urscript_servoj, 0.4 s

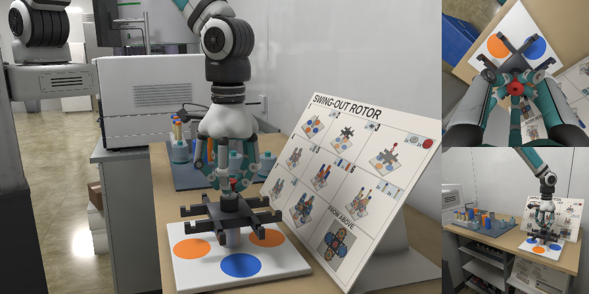R joints 70 49 88 -1 44 -42, 257 -561 140, -1 1 -100, 89 -46 -1, 25, tips 0 -21 146, 20 -7 146, 12 17 146, -12 17 146, -20 -6 146. Torso joints 839. Base. Camera -87 -1059 376, 53 80 -27, 83 -56 -3
servoj([1.2285, 0.8481, 1.5391, -0.0145, 0.7621, -0.7344])
rq_move(214)
set_thumb([0.000, -0.021, 0.146])
set_index([0.020, -0.007, 0.146])
set_middle([0.012, 0.017, 0.146])
set_ring([-0.012, 0.017, 0.146])
set_little([-0.020, -0.006, 0.146])
set_torso([0.839])
set_base([0.000, 0.000, 0.0000])

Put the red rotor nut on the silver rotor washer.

servoj([1.2284, 0.8571, 1.5362, -0.0145, 0.7579, -0.7342])
rq_move(238)
set_thumb([0.000, -0.009, 0.140])
set_index([0.003, -0.002, 0.137])
set_middle([0.003, 0.002, 0.137])
set_ring([-0.001, 0.003, 0.137])
set_little([-0.002, -0.001, 0.136])
set_base([0.000, 0.000, -0.0001])
